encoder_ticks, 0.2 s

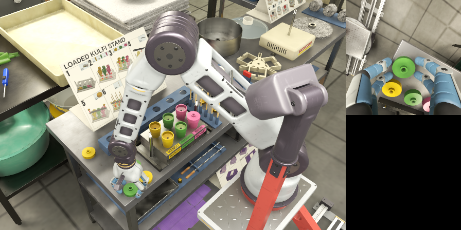R joints -38 39 124 0 17 8, 583 274 16, 0 0 -100, 87 50 0, 49, tips 18 -32 147, 18 33 147, -18 32 147, -18 -33 147. Torso joints 503. Camera 36 609 992, 51 -50 -70, -70 -72 0
1617,2497,3456,2047,2240,2138,49,18,-32,147,18,33,147,-18,32,147,-18,-33,147,503

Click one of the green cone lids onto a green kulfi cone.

1618,2503,3455,2047,2234,2138,39,18,-26,146,18,28,147,-18,28,147,-18,-29,147,503
